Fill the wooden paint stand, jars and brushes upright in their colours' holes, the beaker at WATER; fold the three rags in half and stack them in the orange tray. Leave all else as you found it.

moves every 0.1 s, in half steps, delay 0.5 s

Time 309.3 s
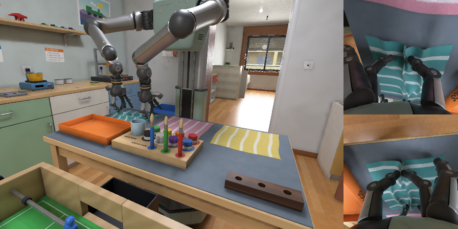C517 R423571504501600501545498589000t500491643i523577645m500507645r477589640e379456546 L467574493507599513456515412030t500524645i523400632m500477647r477398630e508467437

Lt500500501m500506499
L504500499498500500500t500501500m500506499
L502500498496500501500m500506500
L501502496496500503500m500505500
L499500494495500503500m500505500
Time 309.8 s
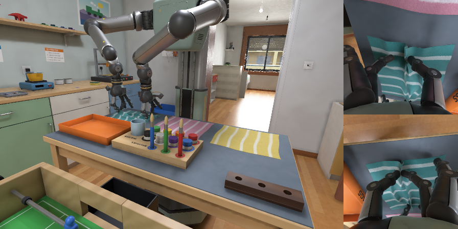C517 R423571504501600501545498589000t500491643i523577645m500507645r477589640e379456546 L468574494507599513455515412030t500524645i523400632m500477647r477398630e508468437

L499500494495500503500m500505500
L499500496495500503500m500505500
L501500496495500503500m500505500
L501502496495500503500m500505500
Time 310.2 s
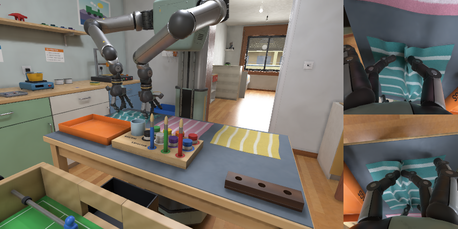C517 R423571504501600501545498589000t500491643i523577645m500507645r477589640e379456546 L468574494506599512455513412024t500524645i523401632m500483646r477398630e508468437

L499502496496500503500m500505500
L500500498496500501500m500505500
L502500498m500505500
Lm500505500
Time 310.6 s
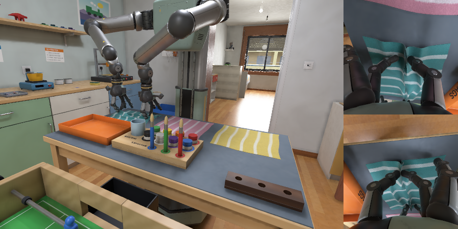C517 R423571504501600501545498589000t500491643i523577645m500507645r477589640e379456546 L467574493504600508455509411018t500524644i523401632m500489647r477398630e507468438

Lt500497499i500497497m500506497
Lt500490498i500499500m500514493r500502502
Lt500485495i500503502m500520487r500506505
Lt500486495i500506504m500518489r500508507
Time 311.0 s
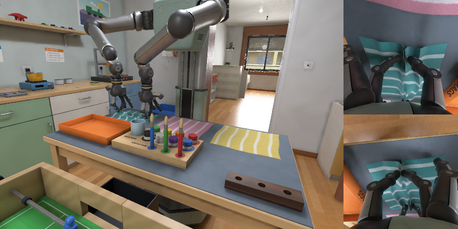C517 R423571504501600501545498589000t500491643i523577645m500507645r477589640e379456546 L467575492503600505455505411012t500524644i523401632m500494647r477398630e506467438

Lt500486495i500506505r500507506
Li500507505r500506505
Li500507504r500505504
Li500506504r500504503
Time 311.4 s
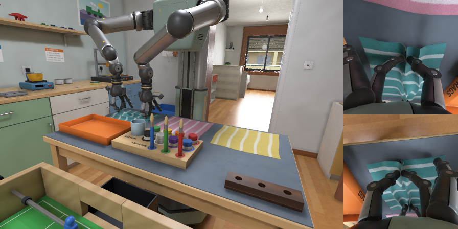C517 R423571504501600501545498589000t500491643i523577645m500507645r477589640e379456546 L467575491503600504455505411002t500521644i523401633m500502644r477398630e506467438

Li500507504r500503502
R502500500 Li500507504
R502500498502500500500 Li500504502
R499502494506500499500 Li500503501
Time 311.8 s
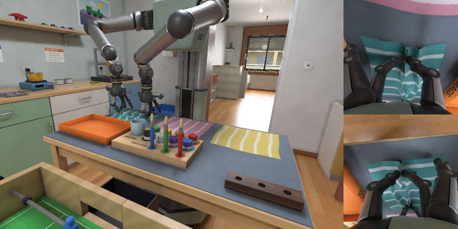C517 R423571504501600501545498589000t500491643i523577645m500507645r477589640e379456546 L467575491503600504455505411000t500520644i523407637m500502644r477406637e506467438

R498502492505500497500 Li500503501r500501500
R498502492505500497500 Li500503501
R496504493507500496500 Li500503501r500502501
R496504493507500496500 Lr500505503
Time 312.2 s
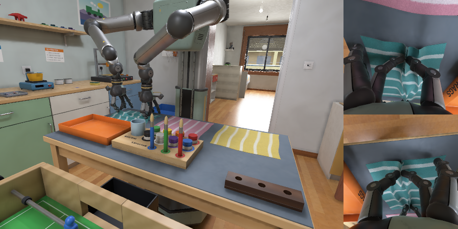C517 R423571504501600501545498589000t500491643i523577645m500507645r477589640e379456546 L467575491503600504455505411000t500520644i523416643m500502644r477411640e506467438

R498504492508500498500 Lr500506503
R498506492508500498500 Lr500504502
R499506494507500496500 Lr500503501
R499504496505500497500 Lr500503501
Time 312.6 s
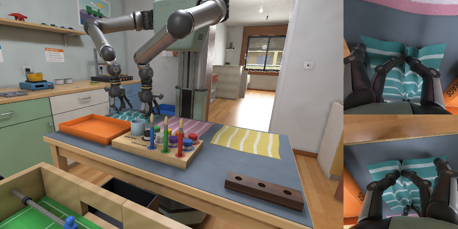C517 R422572502503600505545494589000t500491643i523577645m500507645r477589640e380456544 L467575491503600505455505411000t500520644i523420644m500502644r477413641e506467438

R500504498
R500502502502500500500 Lr500503501
hold
hold
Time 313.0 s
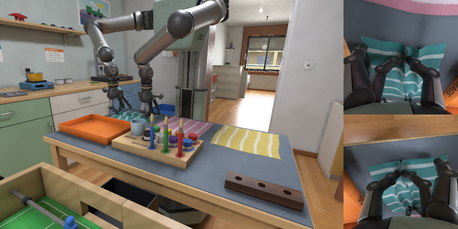C517 R421573500505599511545488589000t500491643i523577645m500507645r477589640e382457540 L467575491503600504455505411000t500520644i523422645m500502644r477418644e506467438

hold
Rt500510495i500503499m500483491r500501499
R503500504t500500499i500511494m500496497r500506495
R506500507t500489501i500520488m500510501r500511492
